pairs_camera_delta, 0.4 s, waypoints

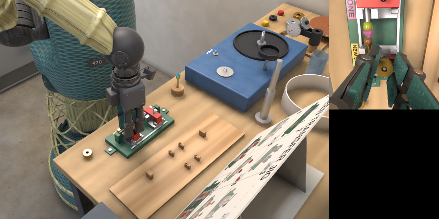R -86 39 872, 0 73 69, 50 59 -63, 21. Camera 697, 1 -73 -68

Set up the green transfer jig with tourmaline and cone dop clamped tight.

position x=+0 y=-2 z=-1 rotation rx=+0.0 ry=-0.3 rz=-0.2 grip=+13
